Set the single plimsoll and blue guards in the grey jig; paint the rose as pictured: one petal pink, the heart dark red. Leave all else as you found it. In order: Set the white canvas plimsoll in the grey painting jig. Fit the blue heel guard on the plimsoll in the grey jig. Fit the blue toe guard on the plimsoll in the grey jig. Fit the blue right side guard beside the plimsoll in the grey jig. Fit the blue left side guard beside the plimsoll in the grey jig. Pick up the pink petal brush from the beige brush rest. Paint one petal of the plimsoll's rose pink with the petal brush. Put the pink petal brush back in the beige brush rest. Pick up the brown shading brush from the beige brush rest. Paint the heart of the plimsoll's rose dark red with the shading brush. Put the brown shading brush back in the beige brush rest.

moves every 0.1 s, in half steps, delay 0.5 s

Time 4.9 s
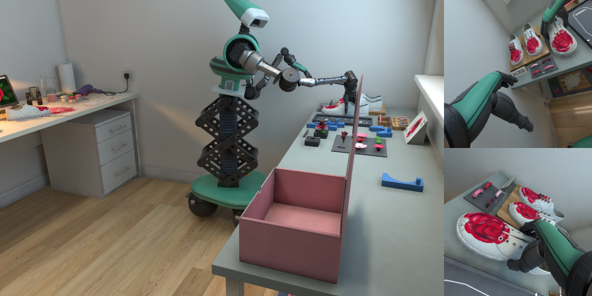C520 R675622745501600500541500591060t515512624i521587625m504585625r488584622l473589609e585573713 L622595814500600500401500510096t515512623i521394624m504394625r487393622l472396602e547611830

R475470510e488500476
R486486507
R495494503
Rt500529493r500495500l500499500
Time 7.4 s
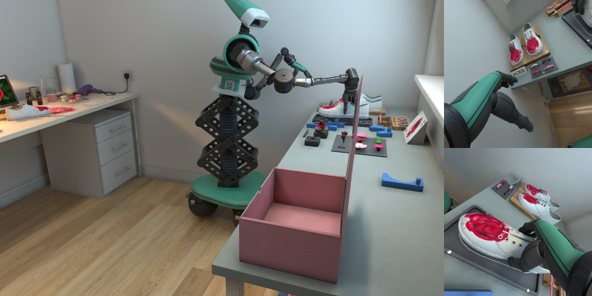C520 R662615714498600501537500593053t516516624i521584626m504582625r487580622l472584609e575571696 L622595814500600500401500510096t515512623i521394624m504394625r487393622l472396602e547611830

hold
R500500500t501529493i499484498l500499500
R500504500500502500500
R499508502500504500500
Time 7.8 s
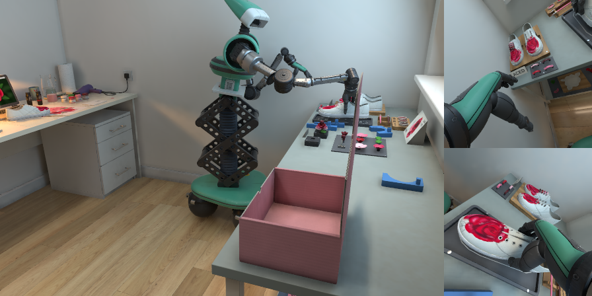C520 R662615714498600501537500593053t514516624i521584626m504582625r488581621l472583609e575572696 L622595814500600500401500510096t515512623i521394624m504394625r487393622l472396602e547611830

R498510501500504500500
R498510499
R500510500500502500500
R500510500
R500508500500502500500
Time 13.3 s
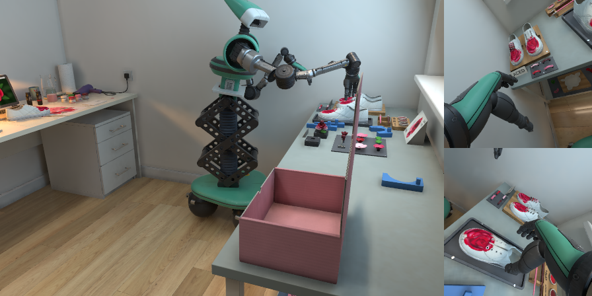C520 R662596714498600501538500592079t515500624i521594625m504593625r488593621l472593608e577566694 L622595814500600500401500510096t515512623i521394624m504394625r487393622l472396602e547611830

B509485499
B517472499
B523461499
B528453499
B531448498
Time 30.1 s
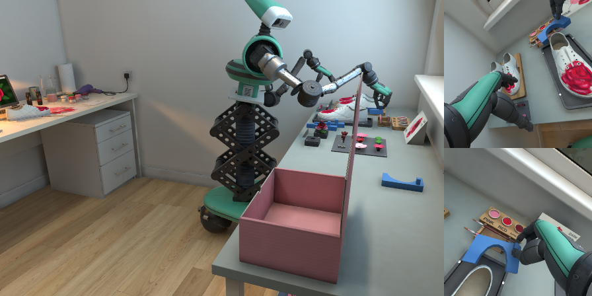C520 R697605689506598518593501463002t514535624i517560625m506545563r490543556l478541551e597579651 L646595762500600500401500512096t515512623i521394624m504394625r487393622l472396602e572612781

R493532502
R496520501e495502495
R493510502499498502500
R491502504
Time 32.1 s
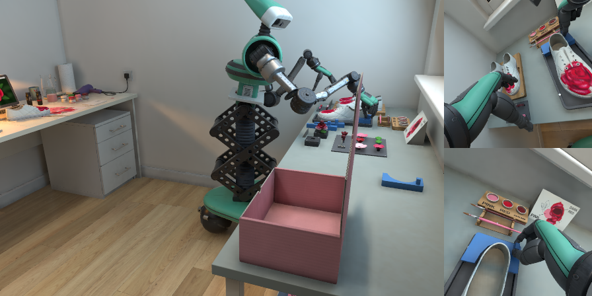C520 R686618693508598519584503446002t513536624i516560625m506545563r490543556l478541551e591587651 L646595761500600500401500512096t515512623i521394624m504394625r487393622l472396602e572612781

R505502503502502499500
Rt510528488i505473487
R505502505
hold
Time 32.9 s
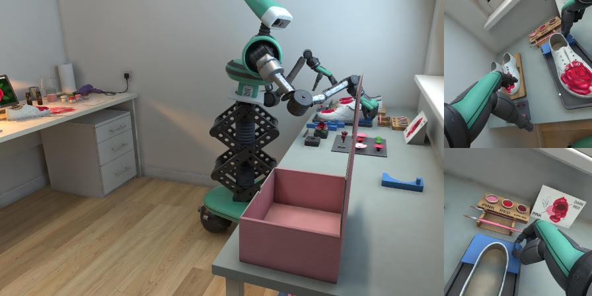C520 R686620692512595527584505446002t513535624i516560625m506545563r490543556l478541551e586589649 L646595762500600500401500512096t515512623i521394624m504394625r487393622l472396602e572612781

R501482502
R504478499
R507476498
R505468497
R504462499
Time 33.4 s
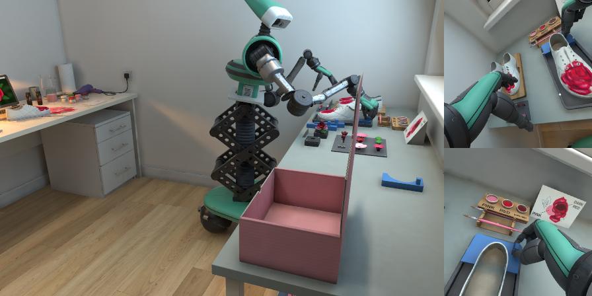C520 R686619692512595527584505446002t514535624i516560625m506545563r490543556l478541551e586589649 L646595762500600500401500512096t515512623i521394624m504394625r487393622l472396602e572612781

R509460498498500501500
R518466496495500505500
R537472493488500507500
R550478490483500508500t502528487i505474488
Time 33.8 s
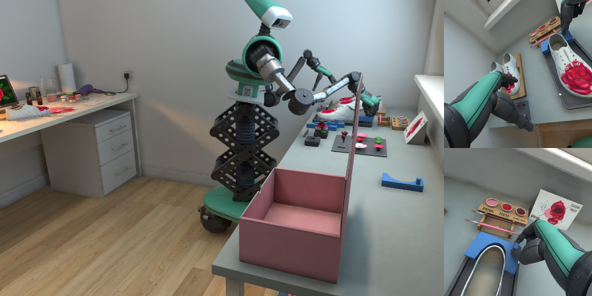C520 R686615692512595528584505446002t517535625i516559625m506545563r490543556l478541551e587588649 L646595762500600500401500511096t515512623i521394624m504394625r487393622l472396602e572612781

R548484492485500509500
R535490493488500505500t498527488
R518494496493500502500
Rt497527489
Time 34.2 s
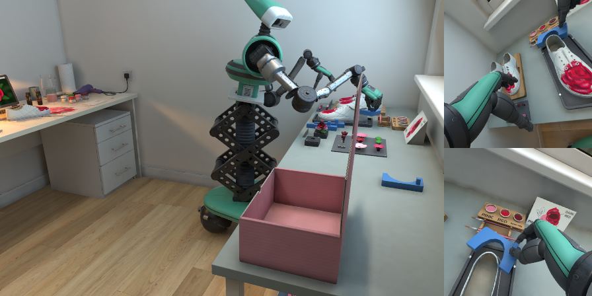C520 R689608691510596525584505446002t520535625i516559625m506545563r490543556l478541551e591585650 L646595762500600500401500512096t515512623i521394624m504394625r487393622l472396602e572612781

hold
Rt496527488
Rt496526489
Rt496524491i504476490
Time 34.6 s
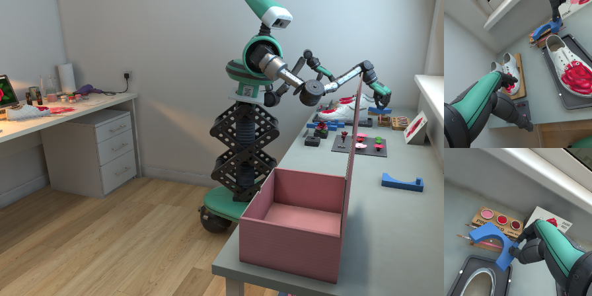C520 R698605689505599515584504446001t523536624i516559625m506545563r490543556l478541551e601579656 L646595762500600500401500512096t515512623i521394624m504394625r487393622l472396602e572612781

Rt497522491i504477490
Rt499521492i503478491
Rt503520492
Rt507519493i500479491
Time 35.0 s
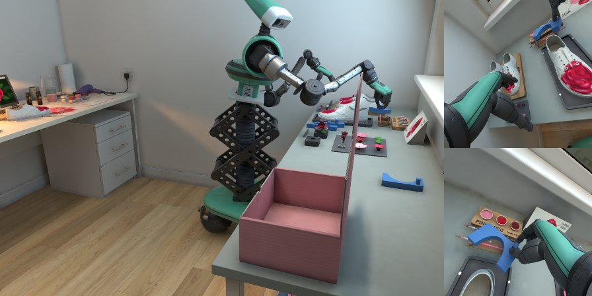C520 R698605689505599515584504446002t521535625i516559625m506545563r490543556l478541551e602579656 L646595762500600500401500512096t515512623i521394624m504394625r487393622l472396602e572612781

Ri504481492
R500498500t505520493
Rt503520493
hold
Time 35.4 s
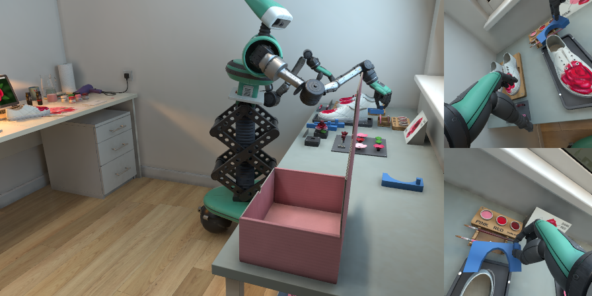C520 R698605689505599515584504446002t512535624i517560625m506545563r490543556l478541551e601579656 L646595762500600500401500512096t515512623i521394624m504394625r487393622l472396602e572612781

Ri501482493
hold
hold
R488502505504498499500e492502490
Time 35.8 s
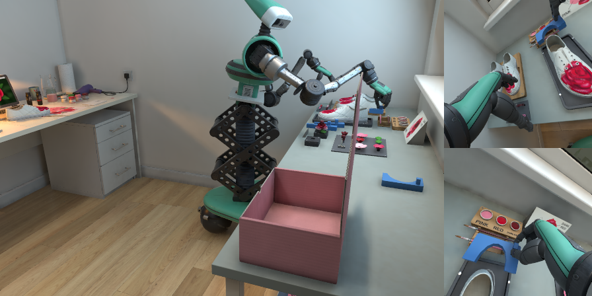C520 R698605689505599515584504446003t516534625i518559625m506545563r490543556l478541551e601579656 L646595762500600500401500512096t515512623i521394624m504394625r487393622l472396602e572612781

R474508512509496498500e480510482
R462512519511494497500e469520477
R457516522513492497500
R464528517513494499500
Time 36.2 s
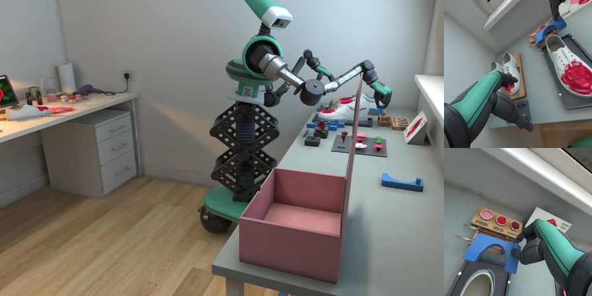C520 R698605689505599515584504446003t516534625i518560625m506545563r490543556l478541551e602579656 L646595762500600500401500512096t515512623i521394624m504394625r487393622l472396602e572612781

R476538512508496500500t505520493
R488536505504498499500
R498526501
R500514500
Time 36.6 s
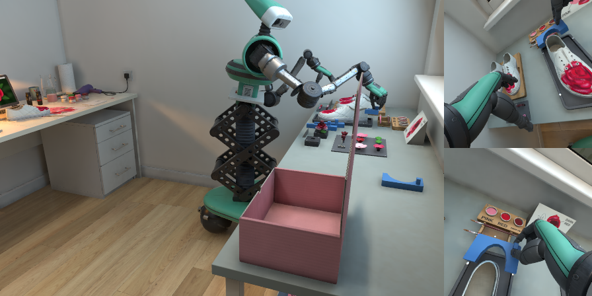C520 R693607692506598521586506449003t516534625i518560625m506545563r490543556l478541551e598581653 L646595762500600500401500512096t515512623i521394624m504394625r487393622l472396602e572612781

hold
hold
hold
R497502503501488498500
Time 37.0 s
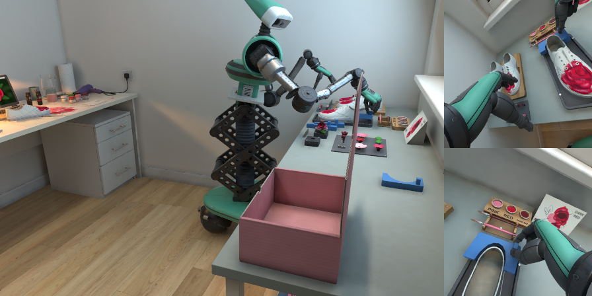C520 R688614694506596526587508452003t517534625i518560625m506545563r490543556l478541551e592585651 L646595762500600500401500512096t515512623i521394624m504394625r487393622l472396602e572612781

R493504502501478496500
R492502498501484496500
R494498492501494498500
R494498490
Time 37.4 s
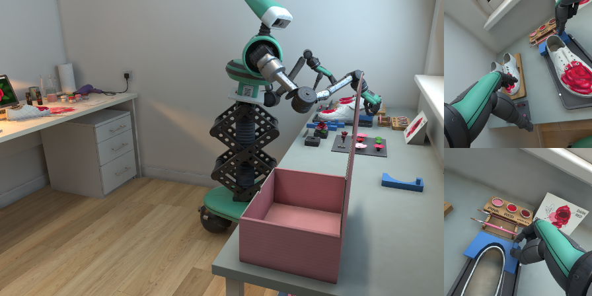C520 R688615694506596526587508452003t517534625i518560625m506545563r490543556l478541551e591586651 L646595762500600500401500512096t515512623i521394624m504394625r487393622l472396602e572612781

R494500490
R494500490500498500500
R496498491t501520493i501482493
R498498493
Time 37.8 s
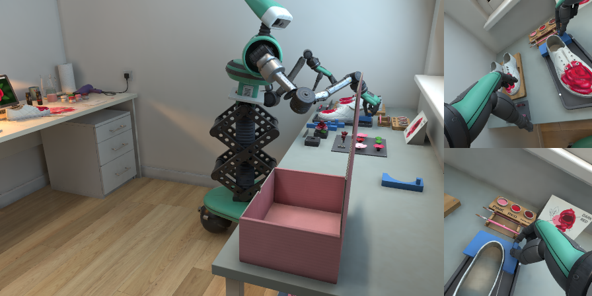C520 R687616694505596527592506461003t518534625i518560625m506545563r490543556l478541551e589586649 L646595762500600500401500512096t515512623i521394624m504394625r487393622l472396602e572612781

hold
hold
hold
R500498500498490499500t499520493
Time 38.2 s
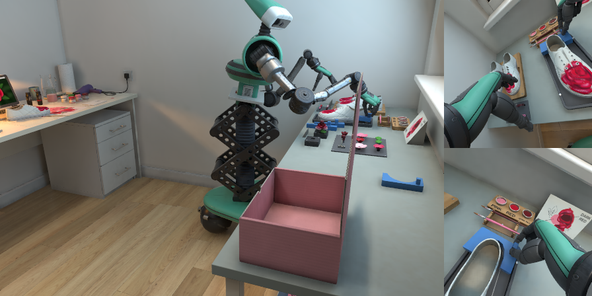C520 R686616692505596527592506462003t519534625i518560625m506545563r490543556l478541551e588586647 L646595762500600500401500512096t515512623i521394624m504394625r487393622l472396602e572612781

R500498500496482499500
R501500498496478501500
R502500499496478501500
R502500501496486499500t498519493
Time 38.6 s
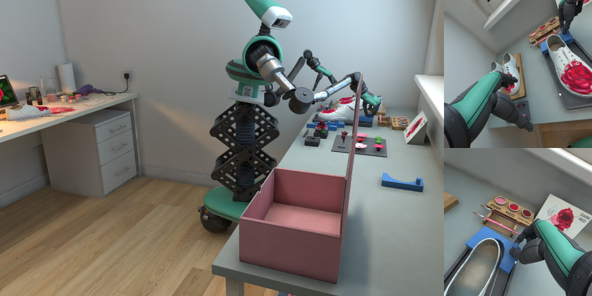C520 R686616692505596527592506462003t519535625i516560625m506545563r490543556l478541551e587586647 L646595762500600500401500512096t515512623i521394624m504394625r487393622l472396602e572612781

R500498500498494499500
hold
hold
hold
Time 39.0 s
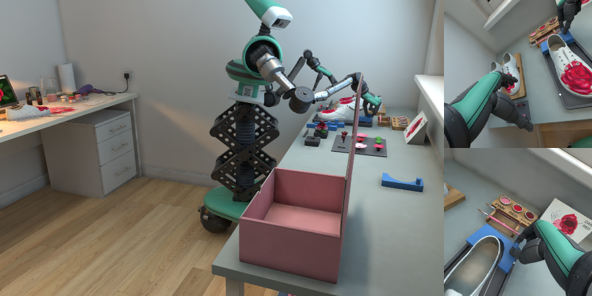C520 R686616692502597525596505474003t519535625i516560625m506545563r490543556l478541551e587585646 L646595762500600500401500512096t515512623i521394624m504394625r487393622l472396602e572612781

Rt497519493
hold
R497496503496494499500
R495496505490488499500
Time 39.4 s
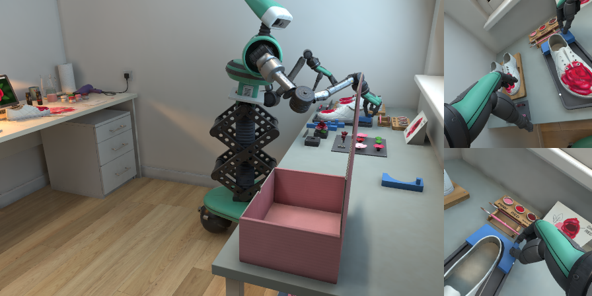C520 R686616692501597524597505478003t519535625i516560625m506545563r490543556l478541551e588584645 L646595762500600500401500512096t515512623i521394624m504394625r487393622l472396602e572612781

R495500503490490499500
R498506501
R499510502498500501500t496519493i503481493
R499508502498500501500
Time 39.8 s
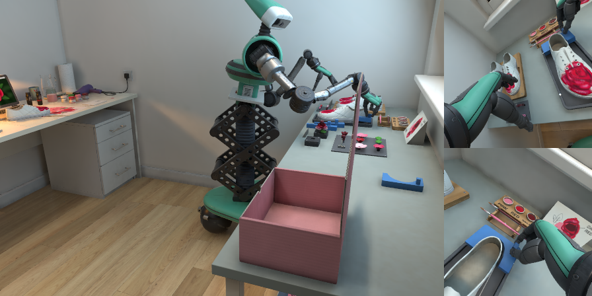C520 R686616692501597523597505478003t518535625i516560625m506545563r490543556l478541551e588584645 L646595762500600500401500512096t515512623i521394624m504394625r487393622l472396602e572612781

R499504502498500501500
hold
hold
R498498499493508496500
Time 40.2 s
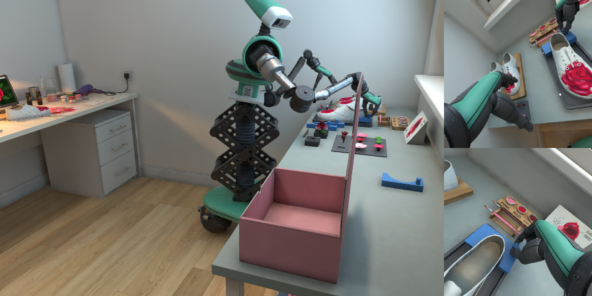C520 R686616692500598518599503483003t518535625i516560625m506545563r490543556l478541551e588584645 L646595762500600500401500512096t515512623i521394624m504394625r487393622l472396602e572612781

R498496499487514493500
R499498504485510494500
R500500508484504498500
R502500509
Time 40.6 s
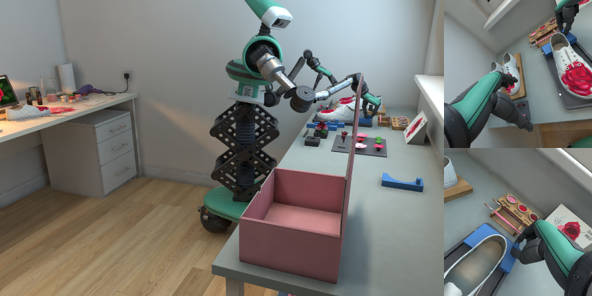C520 R686617692499599517598504483002t517535625i515560626m506545563r490543556l478541551e589584646 L646595762500600500401500512096t515512623i521394624m504394625r487393622l472396602e572612781

R502500509496500501500
R500500506
R501500504
hold
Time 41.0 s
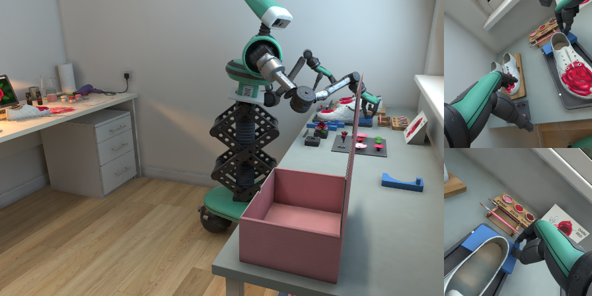C520 R686617692504600508597498476002t515535625i515561626m506545563r490543556l478541551e589585647 L646595762500600500401500512096t515512623i521394624m504394625r487393622l472396602e572612781

hold
hold
R500496500
R498492499
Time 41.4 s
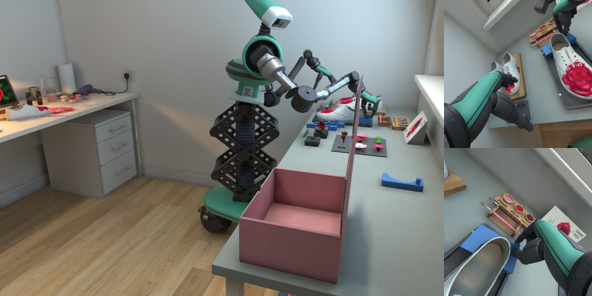C520 R686617693503600505597498476002t515536624i515561626m506545563r490543556l478541551e591585649 L646595762500600500401500512096t515512623i521394624m504394625r487393622l472396602e572612781

R498490499496508501500e508492500
R497492497492516500500
R497496497490518499500
R496496499490518499500
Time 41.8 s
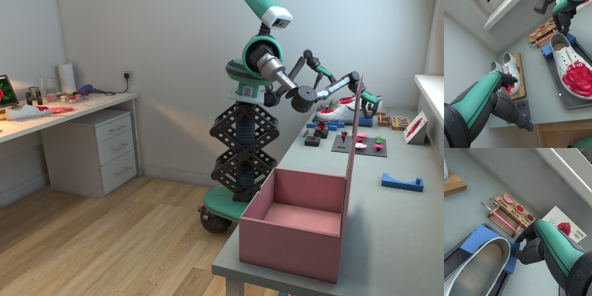C520 R686617694503600505597498476002t514536624i515561626m506545563r490543556l478541551e591585649 L646595762500600500401500512096t515512623i521394624m504394625r487393622l472396602e572612781

R496496499
hold
Rt502517494i504480492
hold
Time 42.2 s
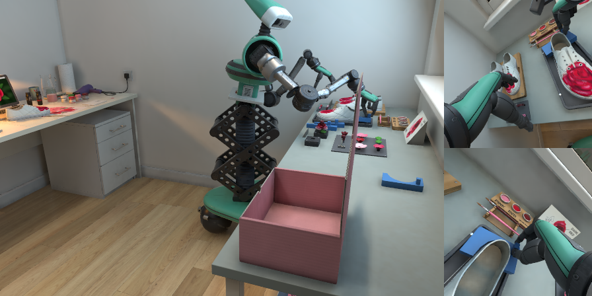C520 R686616693504600501595497469002t514536624i515561626m506545563r490543556l478541551e592584649 L646595762500600500401500512096t515512623i521394624m504394625r487393622l472396602e572612781

hold
hold
R499500502
hold
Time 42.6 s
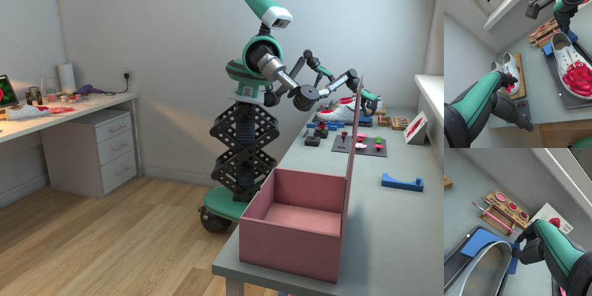C520 R685615693504600497593496463002t514536624i515561626m506545563r490543556l478541551e594584651 L646595762500600500401500512096t515512623i521394624m504394625r487393622l472396602e572612781

hold
hold
hold
Rt502518493
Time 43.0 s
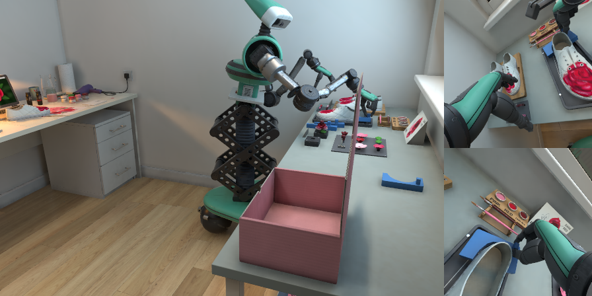C520 R685615693504600497593496463002t515535625i518560626m506545563r490543556l478541551e594584651 L646595762500600500401500512096t515512623i521394624m504394625r487393622l472396602e572612781

hold
R498500499498502499500
R498502499496504499500
R499502502492504498500
R501502504492502498500
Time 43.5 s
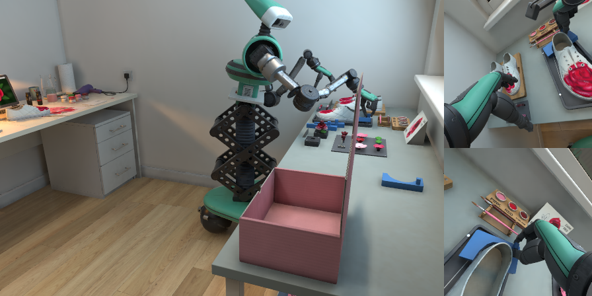C520 R685616693504600497593496463002t515535625i518560626m506545563r490543556l478541551e594584651 L646595762500600500401500512096t515512623i521394624m504394625r487393622l472396602e572612781

R501502504492502498500
R499504502494500500500t504519493
R499504502496500501500
hold
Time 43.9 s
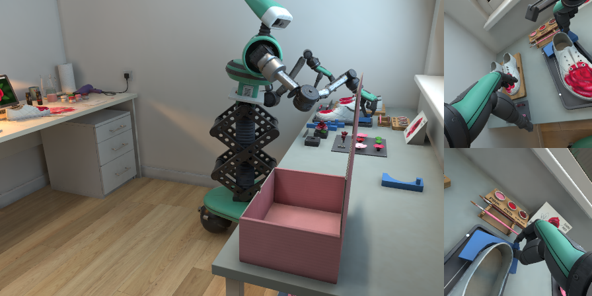C520 R685616693504600495592495461002t515535624i518560626m506545563r490543556l478541551e594584651 L646595762500600500401500512096t515512623i521394624m504394625r487393622l472396602e572612781

hold
hold
R501500498502508501500
R503500497504516501500
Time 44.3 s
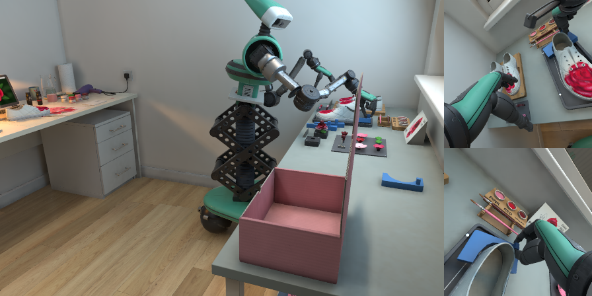C520 R685617693505599490592492461002t515535624i518560626m506545563r490543556l478541551e595584653 L646595762500600500401500512096t515512623i521394624m504394625r487393622l472396602e572612781

R503502497504518501500t505519493
R503502497502516501500
R504502501502512501500
R503500505
R504498507
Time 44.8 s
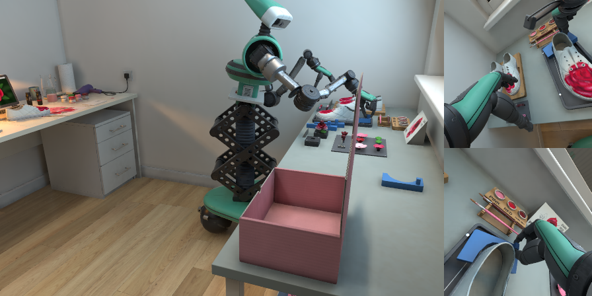C520 R685617693504599490591492459002t515535624i518560626m506545563r490543556l478541551e595584653 L646595762500600500401500512096t515512623i521394624m504394625r487393622l472396602e572612781

R504498507498502499500
Rt507519493
hold
hold
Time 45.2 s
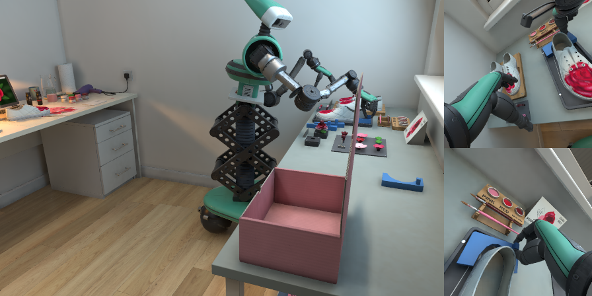C520 R686617693503600492586494449002t514535624i518560626m506545563r490543556l478541551e597585656 L646595762500600500401500512096t515512623i521394624m504394625r487393622l472396602e572612781

R496502501502504501500
R492502500502508501500t509519493
R494502498500510500500
R498500501500508500500
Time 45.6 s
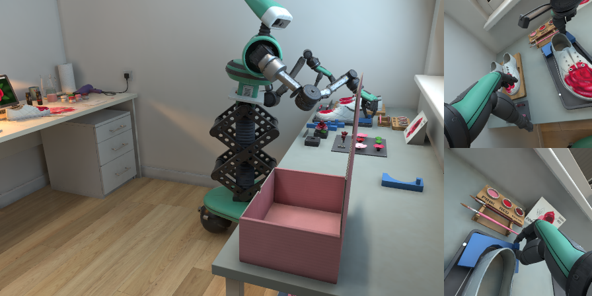C520 R686617694503600492585493448002t514535624i518560626m506545563r490543556l478541551e597585658 L646595761500600500401500512096t515512623i521394624m504394625r487393622l472396602e572612781

R499500502500506500500
R501502504
R503504505502502499500
hold
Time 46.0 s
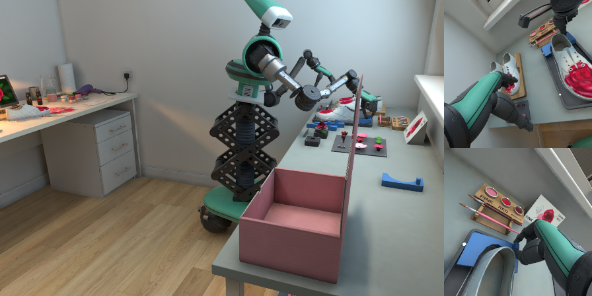C520 R685617694502600492583494445002t515535624i518560626m506545563r490543556l478541551e597585658 L646595762500600500401500512096t515512623i521394624m504394625r487393622l472396602e572612781

R500502506
Rt510519493
hold
hold
